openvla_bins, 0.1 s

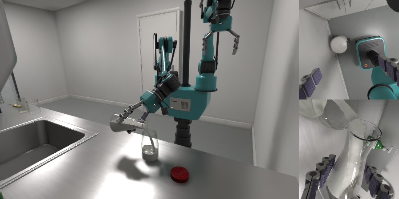R -94 100 624, -73 66 -19, -42 -64 -65, 62. L 332 -214 751, 4 96 28, -86 -12 50, 116. Camera 387, -4 -96 -28

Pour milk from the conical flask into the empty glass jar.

128 127 128 129 128 129 111 128 128 128 128 128 128 255
